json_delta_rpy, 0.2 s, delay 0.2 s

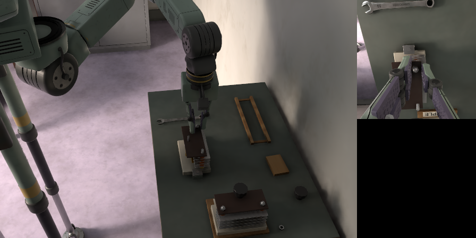R 551 -184 867, 0 0 -100, 95 -30 -1, 16. Base. Camera 260 -808 1528, 26 68 -69, 93 -36 -1

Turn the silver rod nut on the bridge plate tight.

{"arm": {"position": {"x": -1.1, "y": 0.3, "z": 0.0}, "rotation": {"roll": 0.0, "pitch": 0.0, "yaw": 25.0}}}
